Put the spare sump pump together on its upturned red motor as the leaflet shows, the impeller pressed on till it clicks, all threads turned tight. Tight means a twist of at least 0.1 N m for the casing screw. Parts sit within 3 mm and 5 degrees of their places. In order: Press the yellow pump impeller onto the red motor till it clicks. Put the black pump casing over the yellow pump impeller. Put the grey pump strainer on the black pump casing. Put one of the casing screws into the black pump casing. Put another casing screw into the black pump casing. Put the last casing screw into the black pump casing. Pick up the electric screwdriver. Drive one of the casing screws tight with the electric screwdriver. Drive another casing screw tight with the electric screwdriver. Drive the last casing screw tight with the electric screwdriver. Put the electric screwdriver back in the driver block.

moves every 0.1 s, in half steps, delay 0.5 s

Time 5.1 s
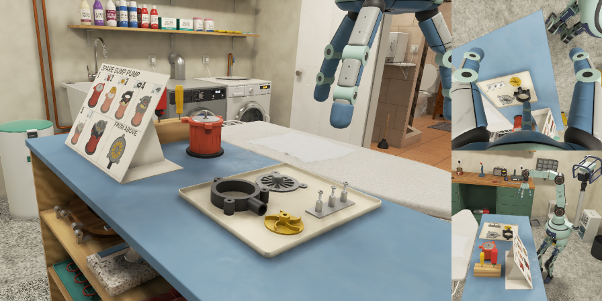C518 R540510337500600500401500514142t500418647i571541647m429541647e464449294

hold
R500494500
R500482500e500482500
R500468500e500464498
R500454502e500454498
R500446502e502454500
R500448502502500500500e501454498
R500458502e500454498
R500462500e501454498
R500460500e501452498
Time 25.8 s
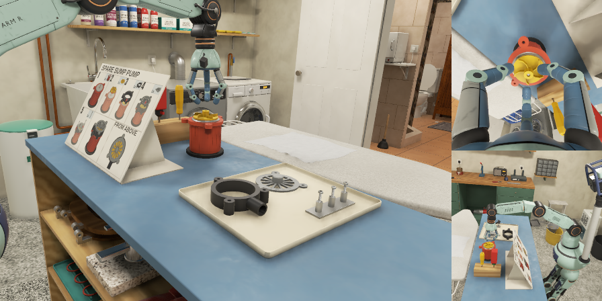C518 R489540507504600499416504553070t500456647i535520646m462522647e426466445

R530524385499534502500
R530528385499534502500
R531530388500534503500
R532538389500534503500
R530546395499530502500
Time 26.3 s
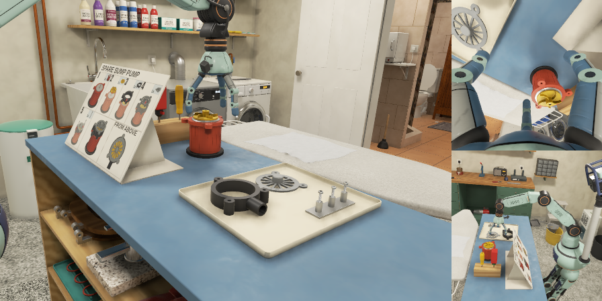C518 R498542476503600500435502576132t500426646i564537647m436537647e427453428

R525556409500526500500
R520560425500522500500
R514560448500518500500
R507560468499514502500
R504550485497508500500
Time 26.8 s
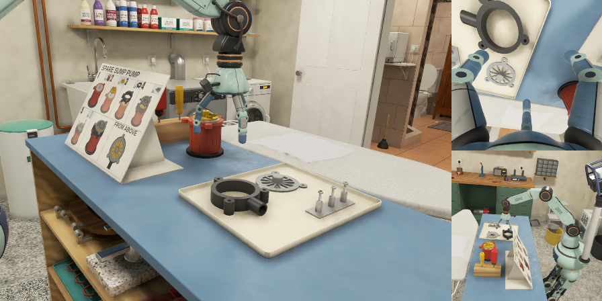C518 R506551444500600500462500593133t500425647i564537647m436537646e433452415

R502536497498504499500
R500520500
hold
hold
R500500500
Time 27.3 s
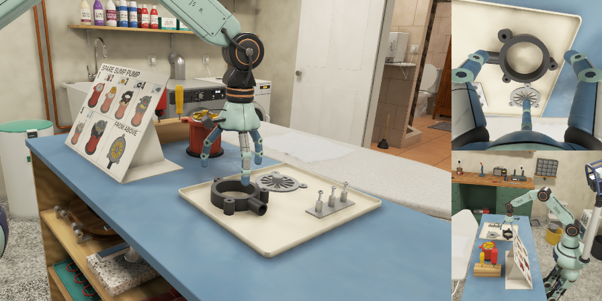C518 R510568429499600500480500598133t500425647i564537647m436537646e439458411

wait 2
R500512500
R498524499
R498528499
R500526500
R500522500
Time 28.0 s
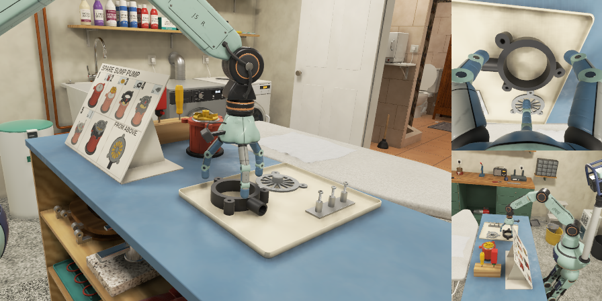C518 R510571429500600500480500598133t500425647i564537647m436537646e440459411

R500516500
R500510500
hold
hold
hold
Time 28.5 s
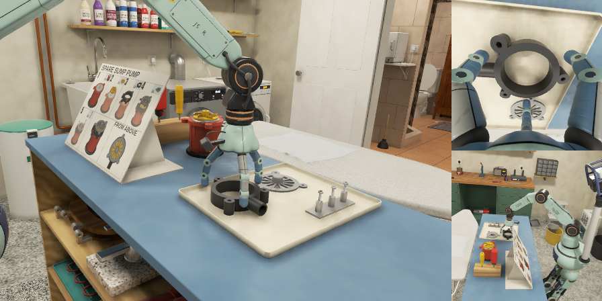C518 R509577429499600500480500598133t500425647i564537647m436537646e442462412

Rt500513500i491495500m511494500
hold
Rt500511500i491495500m511494500
Rt500505500i497498500m504498500
Rt500501500i497498500m503498500
Rt500491499i497498499m501500500
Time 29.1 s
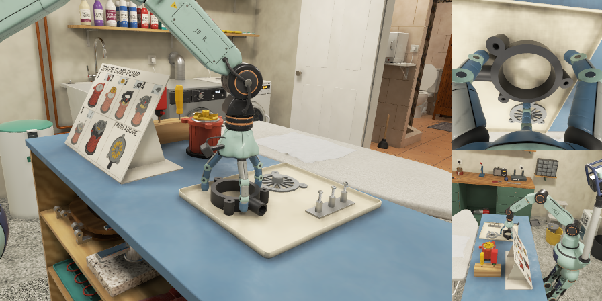C518 R510579429500600500480500598129t500428647i563536647m437536647e443463412

hold
Rt500501500i497498500m505497500
Rt500512501i490495501m512493501
Rt500519501i483491501m519489500
Rt500515500i482490500m519489499
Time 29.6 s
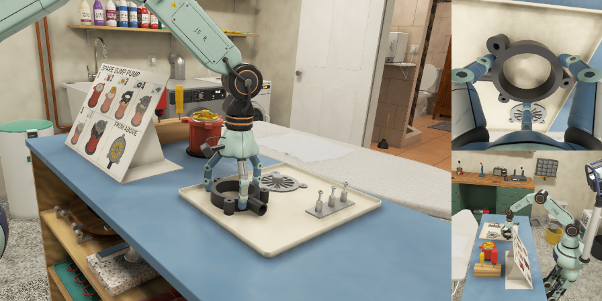C518 R510579429500600500480500598110t500436647i554531647m447531646e443463412

hold
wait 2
Rt500512500i485492500m517491499
Rt500510501i487493501m515492500
Rt500508501i489494501m513493500
R500490500t500507501i491495501m511494501
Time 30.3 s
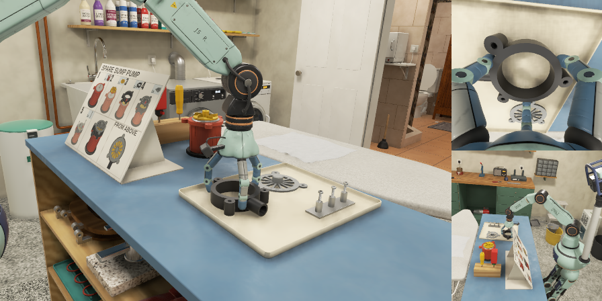C518 R510579429500600500480500598106t500437647i553530647m449529647e443463412

R500470500500502500500i490495500m510494500
R501450508500508500500t500509500i487494500m513493500
R505434521500516500500t500512500i483492500m517490499
R509428542500522500500t500513500i483491500
R511428566500528500500t500512501i484491500
R508432586500536500500t500511501i486491500m515492500
R506438599500542500500t500510501i487492500m514492500
R499446606500544500500i488492500m513493500
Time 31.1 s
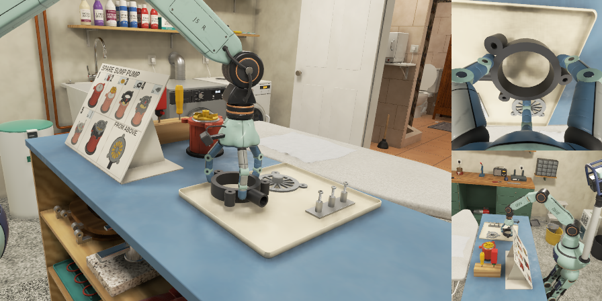C518 R510569431499600500486500599105t500437647i552530647m449529647e440459412

R493452610500546500500t500509500i488493500
R487456612503548500500m512494500
R480462615503550500500
R473464614500550500500i489493500
R466466609500548500500
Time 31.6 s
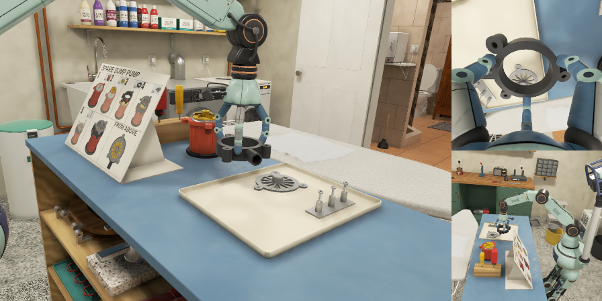C518 R512550457500600499526501597105t500437647i552530647m450529647e437460421

R459470609502548501500t500508501m511494500
R453474607502546501500
R448480601500542500500
R445488591501536498500
R447498578503530500500t500510500i488493500m512493500
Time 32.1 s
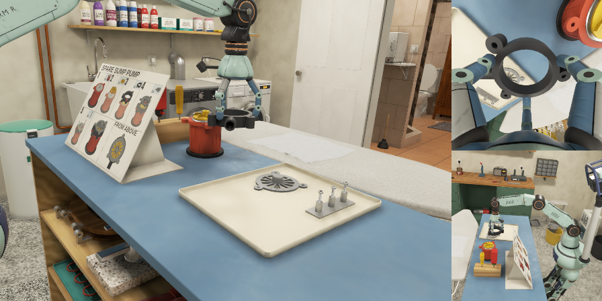C518 R506541485500600499563501577105t500437647i553530647m450529647e435469436

R454510558502522501500
R467522538502514501500
R482528521500508500500
R492522507500506500500
R499510502
